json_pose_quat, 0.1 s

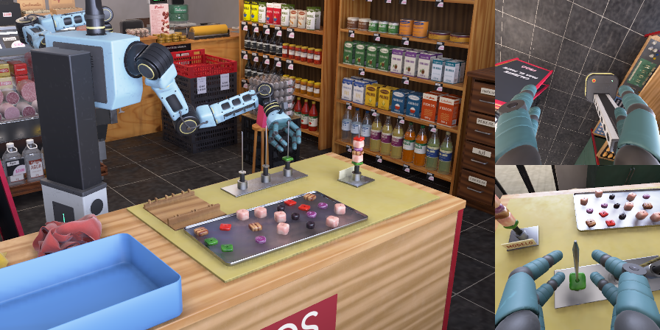R 367 -573 131, -36 -67 -65, -88 47 0, 40, tips 19 -28 131, 19 28 131, -19 27 131, -19 -27 131. L 419 342 302, 0 0 -100, 0 -100 0, 112, tips 19 66 131, 19 -66 131, -19 -66 131, -19 66 131. Base. Camera -1313 -1493 751, 79 51 -34, 55 -84 0
{"right": {"position": [0.367, -0.573, 0.131], "rotation": [0.359, 0.469, -0.778, 0.214], "gripper": 0.040, "thumb": [0.019, -0.028, 0.131], "index": [0.019, 0.028, 0.131], "middle": [-0.019, 0.027, 0.131], "ring": [-0.019, -0.027, 0.131]}, "left": {"position": [0.419, 0.342, 0.302], "rotation": [0.001, 1.000, 0.000, -0.001], "gripper": 0.112, "thumb": [0.019, 0.066, 0.131], "index": [0.019, -0.066, 0.131], "middle": [-0.019, -0.066, 0.131], "ring": [-0.019, 0.066, 0.131]}, "base": [0.000, 0.000, 0.000]}

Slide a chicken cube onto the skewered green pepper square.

{"right": {"position": [0.368, -0.573, 0.193], "rotation": [0.360, 0.468, -0.778, 0.214], "middle": [-0.019, 0.028, 0.131], "ring": [-0.019, -0.028, 0.131]}}
